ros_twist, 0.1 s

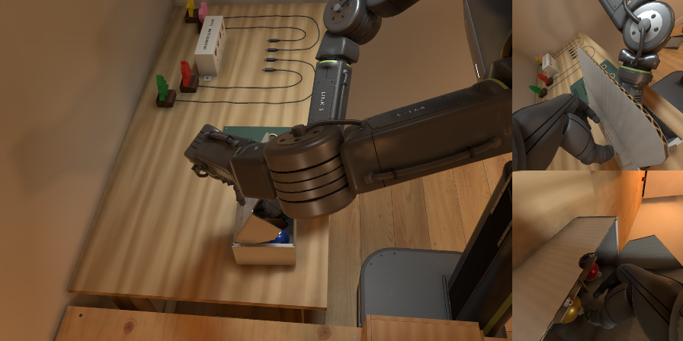R 498 45 79, 67 -31 -67, 30 94 -15, 11, tips 12 22 105, 13 56 106, 6 37 62, -8 34 55, -18 33 50. L 518 88 187, -12 25 -96, -6 96 26, 25, tips 12 -13 104, 12 -65 105, 5 -37 62, -8 -34 56, -18 -33 50. Base. Camera 344 646 983, 15 -61 -78, -99 -12 -10

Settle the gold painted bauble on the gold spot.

right_twist: {linear: {x: 0.027, y: -0.031, z: -0.013}, angular: {x: 0.00, y: -0.13, z: -0.27}}
right_gripper: {position: 0.011}
right_thumb: {thumb_x: 0.000, thumb_y: 0.000, thumb_z: 0.000}
right_index: {index_x: 0.000, index_y: 0.000, index_z: 0.000}
right_middle: {middle_x: 0.000, middle_y: 0.000, middle_z: 0.000}
right_ring: {ring_x: 0.000, ring_y: 0.000, ring_z: 0.000}
right_little: {little_x: 0.000, little_y: 0.000, little_z: 0.000}
left_twist: {linear: {x: 0.000, y: 0.000, z: 0.000}, angular: {x: 0.00, y: 0.00, z: 0.00}}
left_gripper: {position: 0.025}
left_thumb: {thumb_x: 0.000, thumb_y: 0.000, thumb_z: 0.000}
left_index: {index_x: 0.000, index_y: 0.000, index_z: 0.000}
left_middle: {middle_x: 0.000, middle_y: 0.000, middle_z: 0.000}
left_ring: {ring_x: 0.000, ring_y: 0.000, ring_z: 0.000}
left_little: {little_x: 0.000, little_y: 0.000, little_z: 0.000}
cmd_vel: {linear: {x: 0.000, y: 0.000}, angular: {z: 0.00}}
